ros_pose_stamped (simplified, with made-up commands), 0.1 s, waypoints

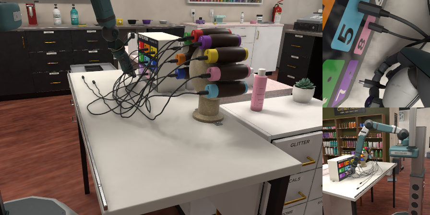R 605 249 49, 48 69 -55, 2 -63 -77, 1, tips 17 35 106, 22 56 108, 6 45 63. Camera 254 -1036 370, 34 87 -36, 93 -36 2
pose: {position: {x: 0.6050, y: 0.2495, z: 0.0490}, orientation: {x: -0.875, y: 0.097, z: -0.226, w: 0.417}}
gripper: {position: 0.0010}
thumb: {thumb_x: 0.0172, thumb_y: 0.0345, thumb_z: 0.1062}
index: {index_x: 0.0216, index_y: 0.0560, index_z: 0.1076}
middle: {middle_x: 0.0063, middle_y: 0.0452, middle_z: 0.0628}

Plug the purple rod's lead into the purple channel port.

pose: {position: {x: 0.6172, y: 0.2482, z: 0.0471}, orientation: {x: -0.875, y: 0.103, z: -0.227, w: 0.416}}
gripper: {position: 0.0000}
thumb: {thumb_x: 0.0191, thumb_y: 0.0465, thumb_z: 0.0993}
index: {index_x: 0.0209, index_y: 0.0452, index_z: 0.1013}
middle: {middle_x: 0.0063, middle_y: 0.0444, middle_z: 0.0629}
